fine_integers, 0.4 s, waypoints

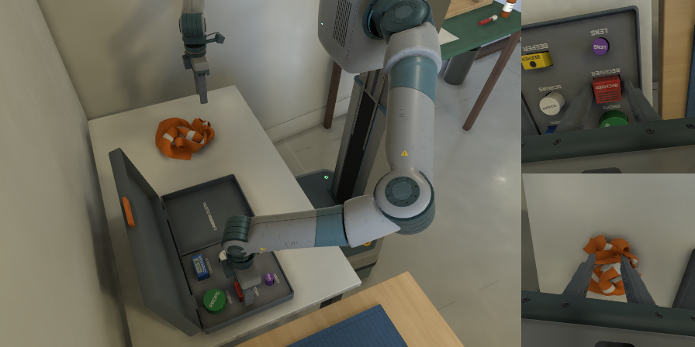R 501 -193 168, 0 0 -100, -1 100 0, 47. L 567 483 40, 0 0 -100, -6 100 0, 59. Base. Camera 680 922 1005, -22 -63 -75, -94 33 1
50125,-19264,16785,-138,31387,48,4711,56664,48346,4005,1002,-31366,49,5900,0,0,0

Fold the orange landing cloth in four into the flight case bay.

50469,-18794,16620,1167,31388,6,3964,56629,48358,5145,867,-31370,36,5900,0,-6,-3
